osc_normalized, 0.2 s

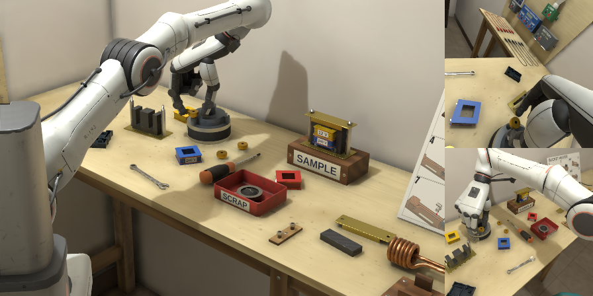R 640 -338 87, 2 0 -100, 29 96 0, 18, tips 21 39 177, 21 95 178, 9 61 103, -14 57 94, -31 55 84. Base. Camera -1066 -263 799, 90 -8 -43, -8 -100 1

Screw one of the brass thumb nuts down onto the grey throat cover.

[0.000, 0.000, 0.000, 0.000, 0.000, 0.000, 0.74, 0.000, 0.000, 0.000, 0.000, 0.000, 0.000, 0.000, 0.006, 0.007, 0.000, 0.000, 0.000, 0.000, 0.000, 0.000, 0.000, 0.000, 0.000]
